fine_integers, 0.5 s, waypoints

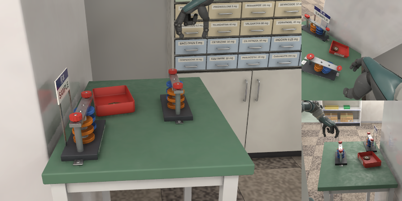R 435 -120 234, -1 -1 -100, 100 -6 -1, 61, tips 15 9 124, 23 85 126, 6 84 125, -10 40 66, -21 40 59. Camera 452 920 406, 12 -92 -37, -99 -12 -3
43506,-11964,23380,-22908,-21466,160,6056,1456,874,12403,2335,8451,12560,649,8408,12515,-1012,4001,6594,-2127,3952,5941

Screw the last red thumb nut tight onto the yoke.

done
